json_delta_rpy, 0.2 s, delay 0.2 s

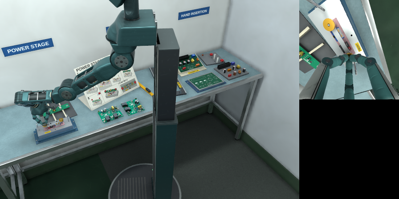R 578 -106 93, 1 0 -100, 57 82 0, 3, tips 0 -11 153, 8 5 152, -8 5 152. Base. Camera 27 1038 1145, -5 -78 -62, -100 7 -1

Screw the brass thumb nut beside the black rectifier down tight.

{"arm": {"position": {"x": 0.7, "y": -0.1, "z": 0.2}, "rotation": {"roll": 0.0, "pitch": -0.1, "yaw": 16.5}, "grip": 0.03}}
